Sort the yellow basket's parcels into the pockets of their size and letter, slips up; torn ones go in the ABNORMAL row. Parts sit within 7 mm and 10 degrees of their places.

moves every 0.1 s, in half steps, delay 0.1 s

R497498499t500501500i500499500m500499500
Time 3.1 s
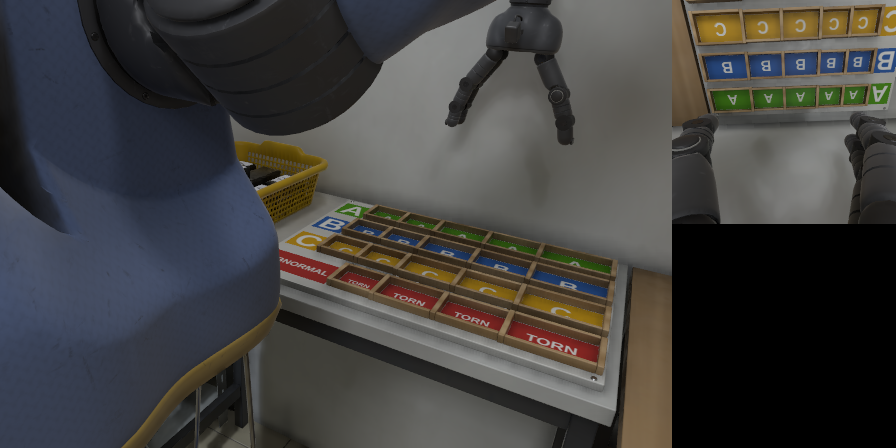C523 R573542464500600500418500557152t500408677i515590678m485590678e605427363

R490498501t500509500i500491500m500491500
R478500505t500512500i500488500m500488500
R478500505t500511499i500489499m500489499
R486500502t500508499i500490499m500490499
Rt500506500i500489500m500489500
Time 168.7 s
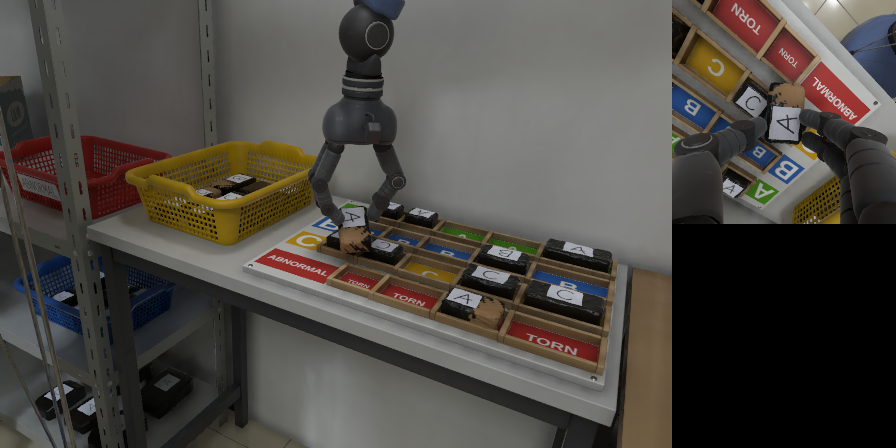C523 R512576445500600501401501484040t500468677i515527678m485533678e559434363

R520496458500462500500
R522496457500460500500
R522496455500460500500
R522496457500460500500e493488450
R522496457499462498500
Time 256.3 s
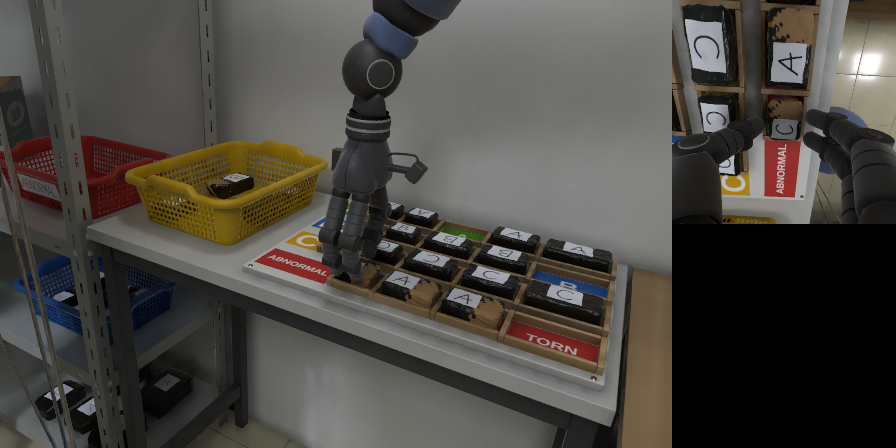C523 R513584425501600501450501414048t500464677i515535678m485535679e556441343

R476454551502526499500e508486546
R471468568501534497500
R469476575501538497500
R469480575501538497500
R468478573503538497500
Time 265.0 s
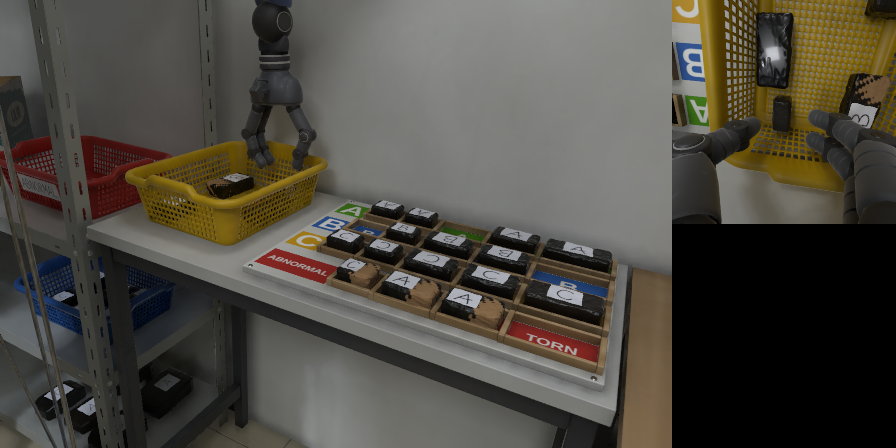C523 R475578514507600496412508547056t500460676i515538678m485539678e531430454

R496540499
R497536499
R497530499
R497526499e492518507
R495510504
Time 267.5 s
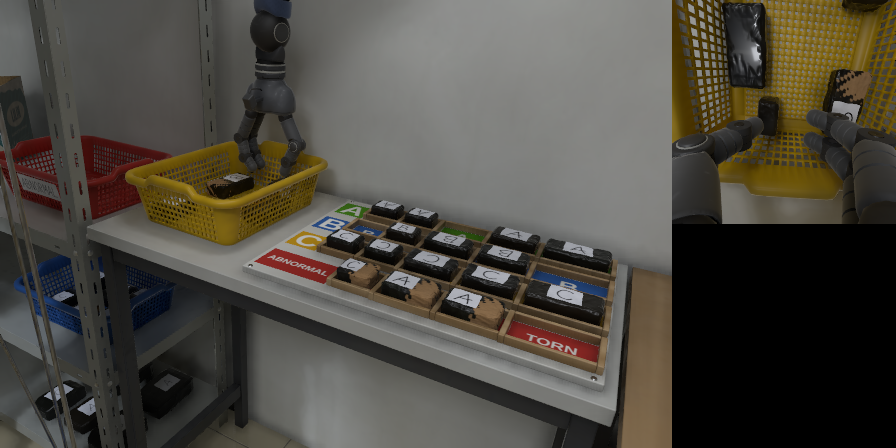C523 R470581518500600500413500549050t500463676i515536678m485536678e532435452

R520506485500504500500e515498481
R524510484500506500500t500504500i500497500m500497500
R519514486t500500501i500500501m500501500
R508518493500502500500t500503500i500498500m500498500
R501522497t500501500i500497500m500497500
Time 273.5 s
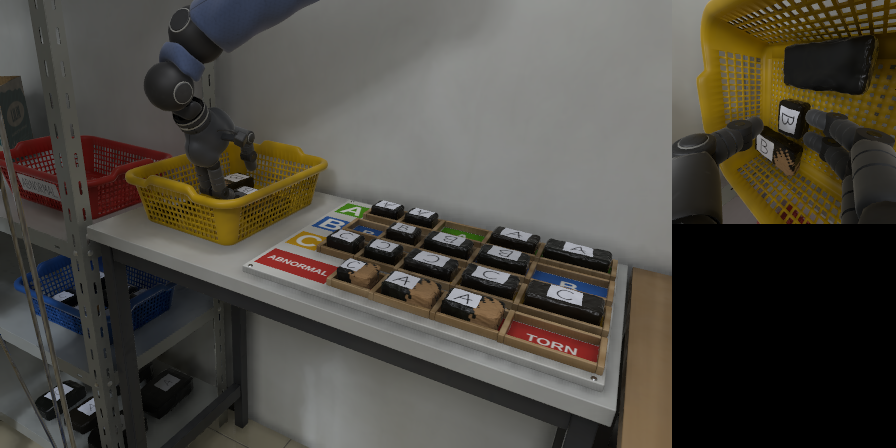C523 R457584503531576557462565434050t500463677i515536679m485536678e532462442

R502490514466500517500
R504490511464500520500
R504490511464500520500
R506490511464500520500
R504492511466500519500
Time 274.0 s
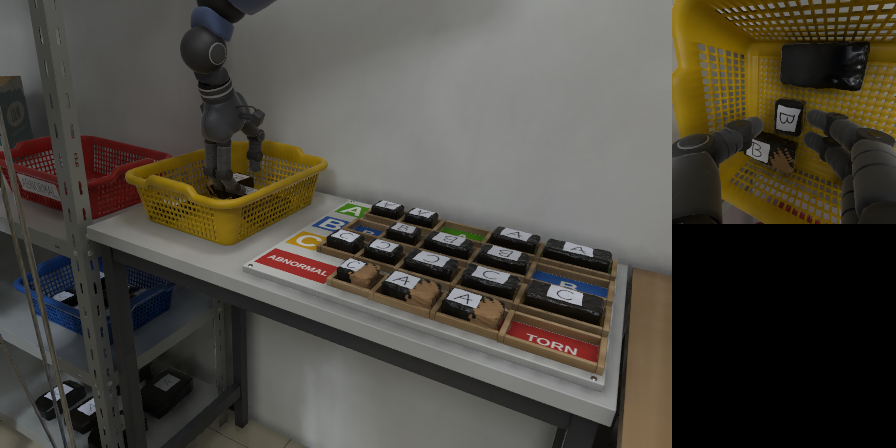C523 R458582506517594531454535418050t500463677i515536679m485536678e535457439

R504492513466500519500
R504494511467500517500e495480516
R503492510473500515500e493482517
R502494508480500510500
R501496504487500506500
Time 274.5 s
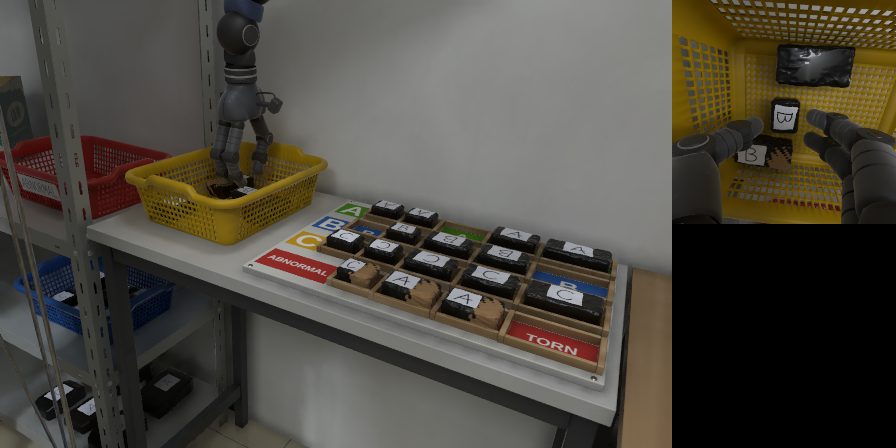C523 R459581508502600505451505413050t500463677i515536679m485536678e535451443

hold
R496498499498500501500
hold
hold
hold
R496514499500502500500
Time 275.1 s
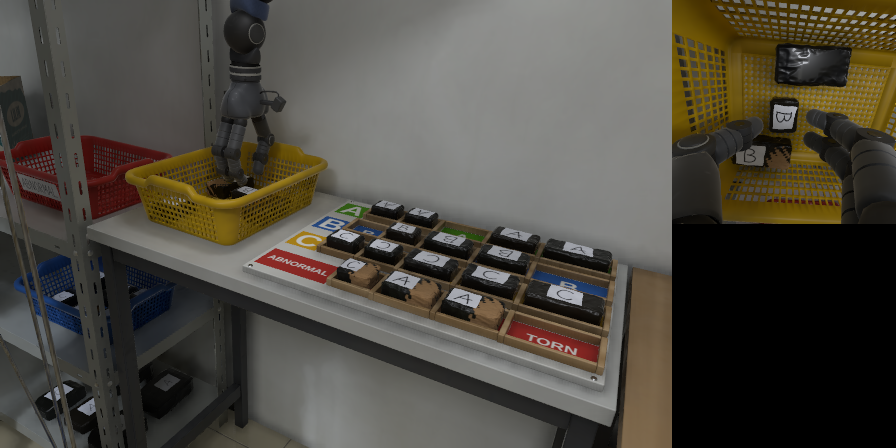C523 R459581508500600500451500413050t500463677i515536679m485536678e534450444

R496528501500504500500
R496534501500504500500
R496532501
R496528499
R497522499t500505500i500495500m500495500
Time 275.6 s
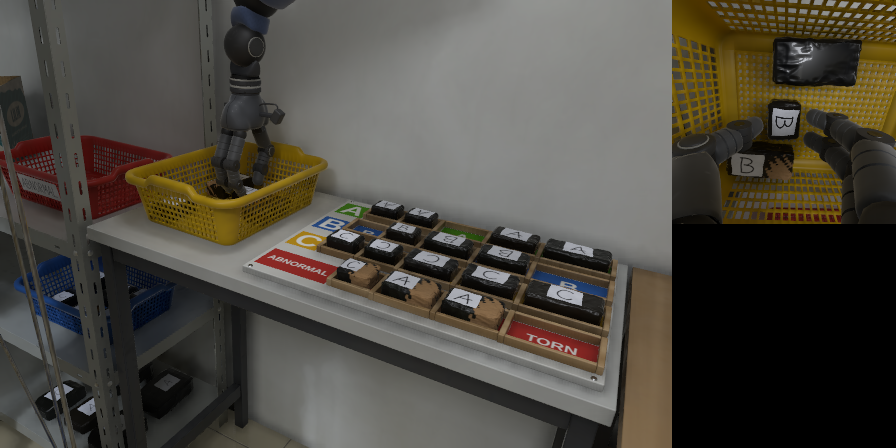C523 R458588508500600500449500414050t500463677i515536679m485536678e533455445

R500512500t500512500i500487500m500488500
Rt500502499i500498499m500499499
Rt500504499i500497499m500497499
Rt500507497i500496498m500495498
Rt500509498i500494499m500494499
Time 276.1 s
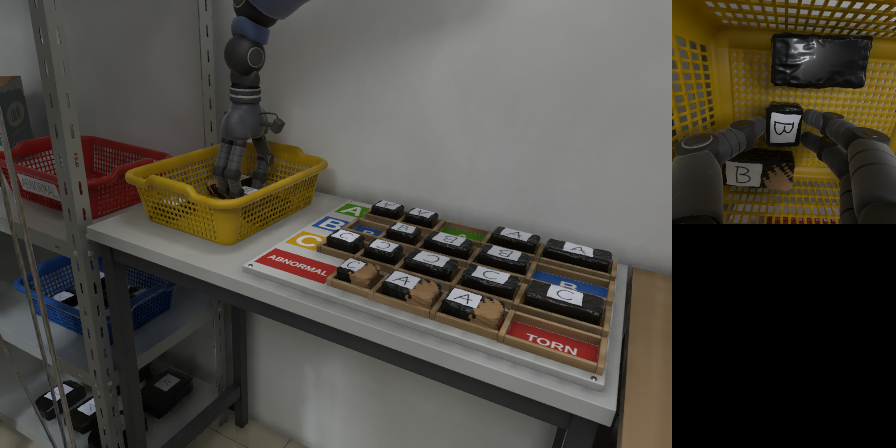C523 R459591508500600500449500414042t500467677i515531678m485532678e532457444

R496498499m500493499
Ri500494498
hold
hold
hold
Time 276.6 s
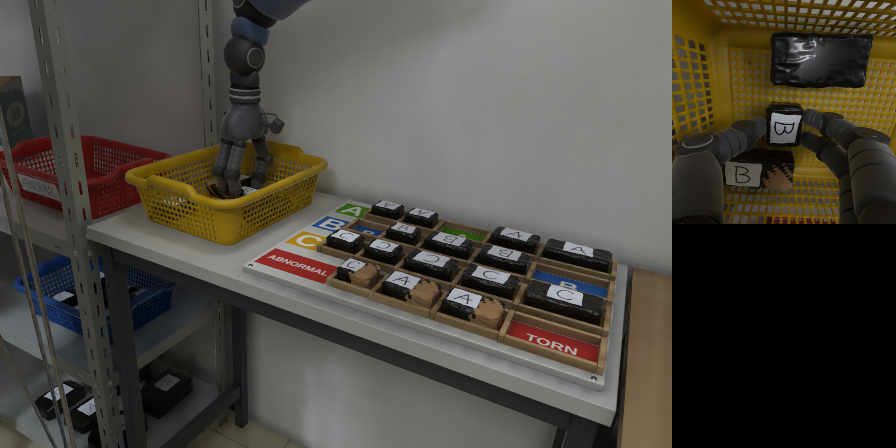C523 R458591508500600500449500414039t500469677i515531678m485531678e532457445

hold
R496480501
R496458501
R498430501500494500500
R501412497500488500500e518440497
R512400490500480500500e527426485
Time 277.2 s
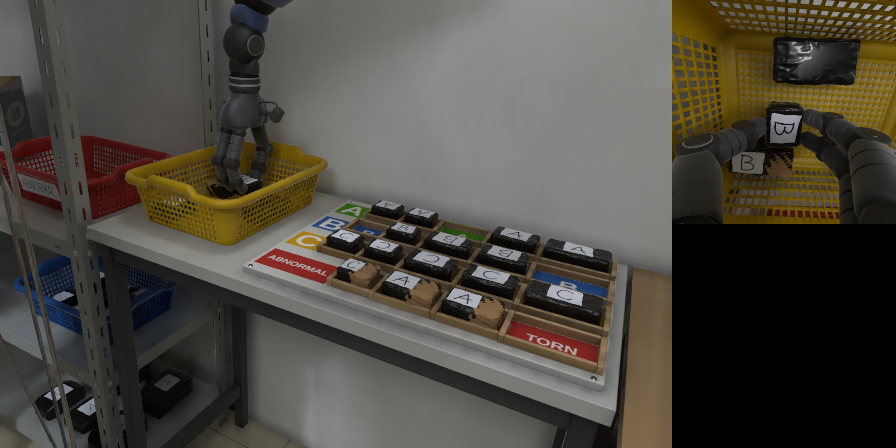C523 R458584508500600501450500413039t500469677i515531678m485531678e533453444

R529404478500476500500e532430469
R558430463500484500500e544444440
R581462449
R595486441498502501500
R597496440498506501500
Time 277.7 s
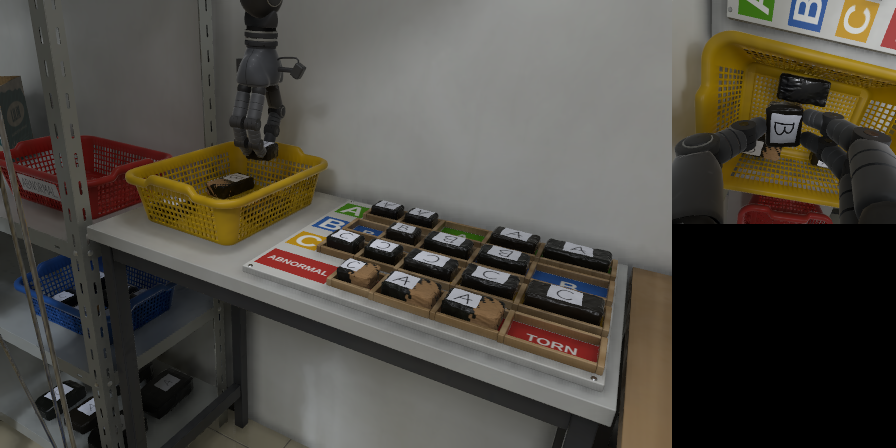C523 R470564501500600501463501407039t500469677i515531678m485531678e543437432

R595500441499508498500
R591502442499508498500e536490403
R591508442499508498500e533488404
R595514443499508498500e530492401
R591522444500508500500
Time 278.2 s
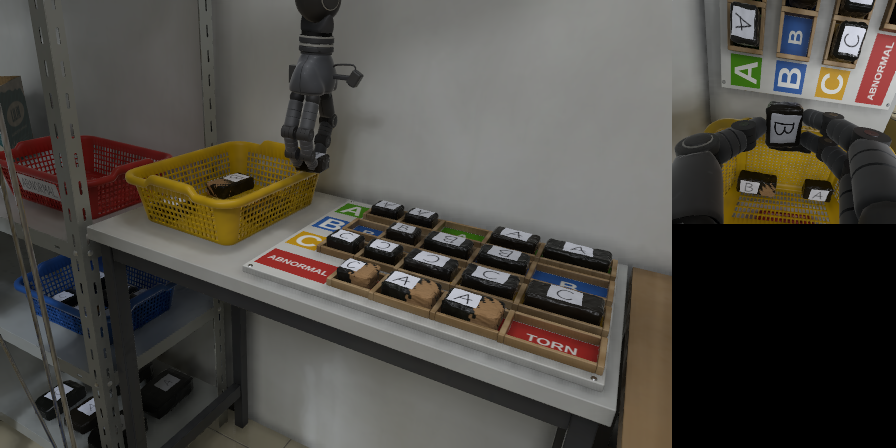C523 R495565486500600501457501410039t500469677i515531678m485531678e554434406

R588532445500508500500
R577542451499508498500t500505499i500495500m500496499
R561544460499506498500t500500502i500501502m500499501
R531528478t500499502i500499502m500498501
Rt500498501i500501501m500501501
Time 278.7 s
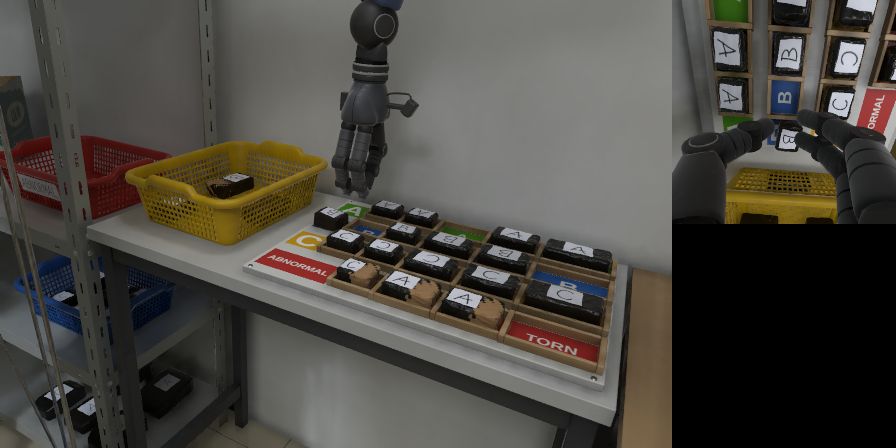C523 R517575473500600501451500413024t500477675i515524677m485524677e558437386

R497496503m500500501
Ri500498500m500499500
Rt500497500i500501500m500502500
R488498502500502500500t500489500i500509500m500510500
R473500506500506500500t500488500i500511500m500512500
